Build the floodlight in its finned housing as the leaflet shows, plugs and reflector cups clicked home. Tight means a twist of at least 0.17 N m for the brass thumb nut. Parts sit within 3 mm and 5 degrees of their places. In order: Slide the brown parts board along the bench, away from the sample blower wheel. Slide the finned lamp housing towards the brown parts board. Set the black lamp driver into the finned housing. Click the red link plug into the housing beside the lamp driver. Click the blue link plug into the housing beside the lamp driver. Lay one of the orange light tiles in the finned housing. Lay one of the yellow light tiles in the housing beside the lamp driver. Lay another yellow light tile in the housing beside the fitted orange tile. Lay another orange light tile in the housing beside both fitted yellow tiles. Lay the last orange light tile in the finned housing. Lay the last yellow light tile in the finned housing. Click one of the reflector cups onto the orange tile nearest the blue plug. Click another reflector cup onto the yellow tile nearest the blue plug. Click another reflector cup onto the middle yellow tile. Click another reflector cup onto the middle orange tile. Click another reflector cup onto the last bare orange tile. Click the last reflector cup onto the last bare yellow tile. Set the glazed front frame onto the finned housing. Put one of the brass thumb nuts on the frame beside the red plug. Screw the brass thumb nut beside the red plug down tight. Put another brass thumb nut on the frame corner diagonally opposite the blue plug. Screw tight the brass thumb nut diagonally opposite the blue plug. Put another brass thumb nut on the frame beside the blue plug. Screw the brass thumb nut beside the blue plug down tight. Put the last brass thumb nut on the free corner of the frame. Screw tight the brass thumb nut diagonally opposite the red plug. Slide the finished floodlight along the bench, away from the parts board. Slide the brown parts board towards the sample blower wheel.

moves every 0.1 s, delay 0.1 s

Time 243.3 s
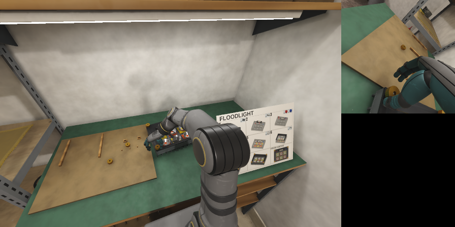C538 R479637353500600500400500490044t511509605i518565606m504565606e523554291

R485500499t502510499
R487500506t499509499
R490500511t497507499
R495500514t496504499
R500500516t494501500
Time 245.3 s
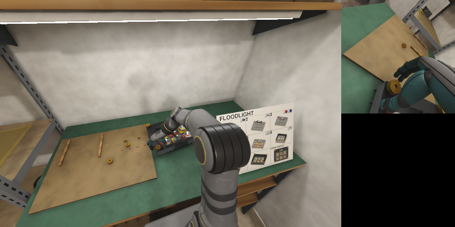C538 R483637355500600500400500490046t513506605i518565606m504565606e524555293

Rt500500499i500497500m500497500
R502499500t500504500i500491500m500492500
R503498500t500509500i500488500m500488500
R503497500t500512500i500494500m500494500
R502498500t500508500i500497500m500497500
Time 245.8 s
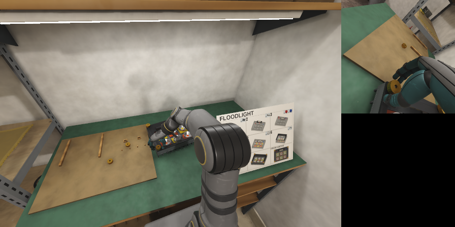C538 R483637354500600500400500490030t513515605i518558606m504558606e524555292

Rt501511497i499490497m500495498
Rt503527489i499478491m500488495
Rt505539478i498471485m500484492
Rt505538480i497474487m500485493
Rm501484493
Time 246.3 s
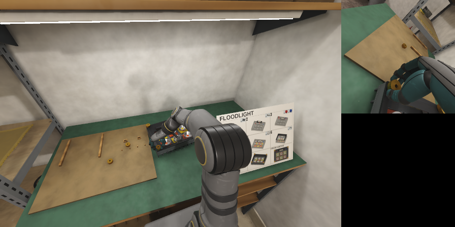C538 R484637354500600500400500490015t513524604i521550604m503553605e524555292

R500499502500501500500t505535482i497476489
R500499502500511500500t504531486i497480491m501487495
R500499502500522500500t503524490i498484493m500489496
R500499502501532500500t502517494i498489496m500492497
R500499502501537500500t503510497i497493498m500494498
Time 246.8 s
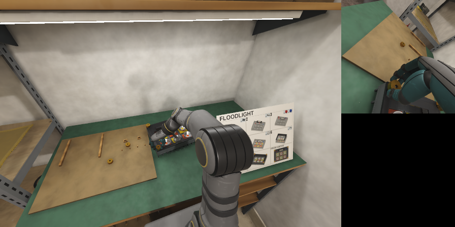C538 R483637354500600500400500499016t512523604i520550605m503554605e524554290

R500499502500539500500t505508498i498496498m500495498
R501499503500540500500t507506499i498498499
R501499503500541500500t507504500i499499500m501496499
R502499505501541500500t503507499i499498500m501494498
R503500505501541500500t500511497i499495498m501491497
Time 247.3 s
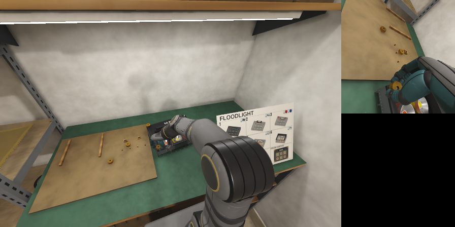C538 R483637354501600499412501547016t514523604i518549605m503554606e525551279

R503500503501540500500t500514496i499491497
R503500502501540500500t500512497i499492497m500492497
R503499503501539501500t502511497
R504499504502530501500t502509498i499494498m499491497
Rt500507498
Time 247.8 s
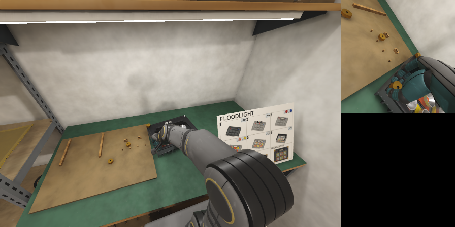C538 R483637354501600499448501585014t514525604i518549605m504556606e526551271

R505499504501509501500i499498499
R504499503i499497499m500489496
Rt500507498i499499500m501491497
Rt500506498
Rt500505499i500501500
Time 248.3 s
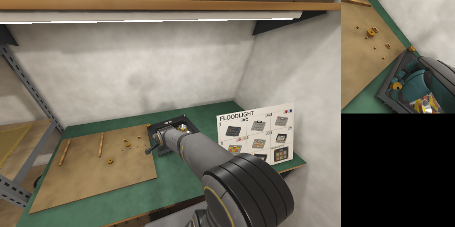C538 R483637355500600500462500592014t513524604i518546604m503554606e524551270

Rt500504499i500501500m500494498
Rt500502500m500498499
Rt500501500m500501500
Rt500499500i500501500m500502500
Rt500499500i500502500m500502500
Rt500498500i500503500m500502500
Rt500495500i500507501m500506500
Rt500492500i500514500m500506499
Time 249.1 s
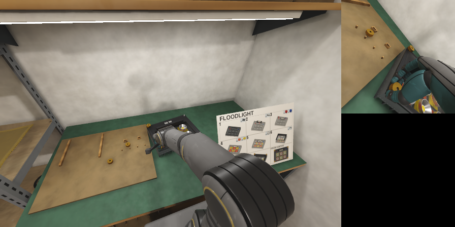C538 R483637355500600500462499593019t513521604i518549604m504557606e524551270

Rt500495500i500512500m500504499
Rt500499500i500507500
hold
hold
hold
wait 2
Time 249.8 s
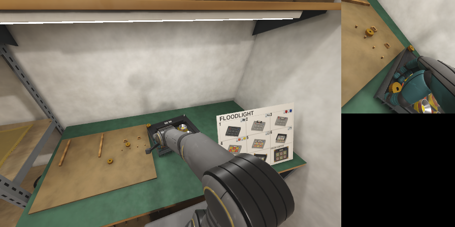C538 R483637355500600500462499593033t513516604i518562605m503562605e524551270

hold
R503500501
R505500501
R506500501
hold
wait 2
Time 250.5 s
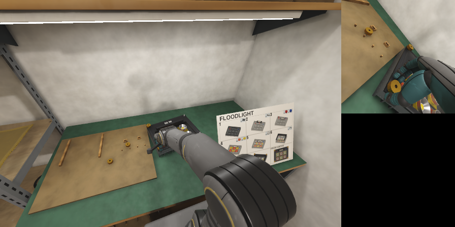C538 R485637355500600501462499593033t513516604i518562605m503562605e524551269

hold
Rt500503500i500498500m500497500
Rt500508500i500492500m500495500
Rt500505500i500491500m500495500
Rt500504500i500496500m500495500
Rt499498500i500497500m500495500
Rt501514496i499492497m500496498
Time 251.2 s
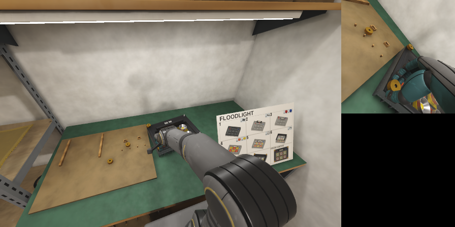C538 R485637355500600500462499593022t513521604i518555605m504557605e524551269

Rt502525492i499485495m500494497
Rt502527490i499485494m500494497
R501500501t503529488i499482493m500492497
Rt503533484i499479491m501490496
Rt504536480i500476488m501489495
Rt504539477i499474486m501487494
Rt504539476i498473486
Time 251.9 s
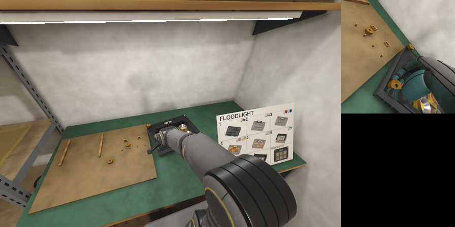C538 R485637355500600500462499593015t514525604i518553604m504554604e524551269

Rt503536479i498475487m500488494
R501500501499502500500t502533482i498478489m500489495
R501500501499511499500t501529486i498481492m501491496
R501500501499523499500t501526489i498483493m501492497
R501500502500532499500t501523490i498485494m501493497
R502500502500537500500t502522491
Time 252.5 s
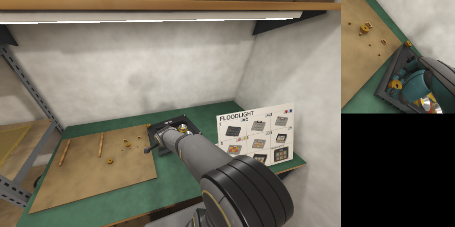C538 R485637355500600499475501597016t512525603i518553605m504555605e523551269

R502500502501539500500t503521492
R503500502501539500500t506525489i499483493m500489496
R504500502501540499500t509530485i499480491m500486494
R505499502501540499500t511533483i499479490m500485494
R505499502501541499500t512534482m500484493e514506546
